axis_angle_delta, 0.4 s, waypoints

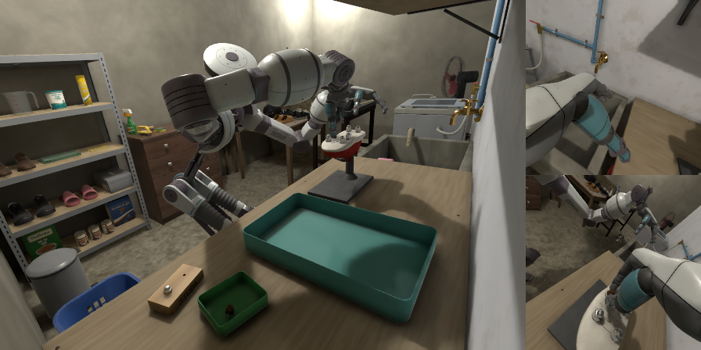R 634 -231 224, 1 1 -100, 13 99 1, 4, tips 23 40 153, 24 73 155, 9 55 79. L 797 208 221, 19 -71 -68, -97 -23 -3, 119, tips 21 13 152, 30 -130 154, 6 -130 154. Camera 648 -1241 467, -27 89 -37, 96 25 -8

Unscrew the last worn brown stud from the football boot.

right position: -0.1 0.0 0.0; rotation: 0.00 0.02 -1.00 21.4; gripper: 0.7; thumb: 0.0 -0.2 0.0; index: 0.0 0.3 0.0; middle: 0.0 0.0 0.0
left position: -0.1 0.0 0.1; rotation: -0.70 -0.66 -0.26 0.1
